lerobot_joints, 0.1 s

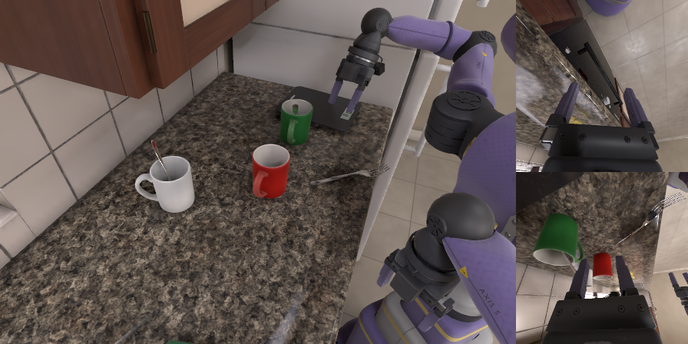R joints 86 146 -68 120 123 -82 -48, 125 -396 135, 39 16 -91, -43 90 -2, 40. L joints 95 28 -77 125 95 -102 107, 275 35 82, 4 1 -100, -18 98 0, 68. Torso joints 340. Camera 564 167 548, -28 -68 -68, -93 37 1
{"right_j1.pos": 85.7, "right_j2.pos": 146.0, "right_j3.pos": -67.9, "right_j4.pos": 120.4, "right_j5.pos": 123.2, "right_j6.pos": -82.0, "right_j7.pos": -48.1, "right_grip.pos": 58, "left_j1.pos": 94.8, "left_j2.pos": 28.1, "left_j3.pos": -76.5, "left_j4.pos": 124.6, "left_j5.pos": 94.6, "left_j6.pos": -102.0, "left_j7.pos": 106.7, "left_grip.pos": 100, "t1.pos": 340.5}

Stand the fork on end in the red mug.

{"right_j1.pos": 83.5, "right_j2.pos": 147.1, "right_j3.pos": -66.8, "right_j4.pos": 128.5, "right_j5.pos": 118.2, "right_j6.pos": -80.9, "right_j7.pos": -35.4, "right_grip.pos": 58, "left_j1.pos": 94.7, "left_j2.pos": 28.1, "left_j3.pos": -76.6, "left_j4.pos": 124.6, "left_j5.pos": 94.4, "left_j6.pos": -101.9, "left_j7.pos": 106.7, "left_grip.pos": 100, "t1.pos": 340.9}
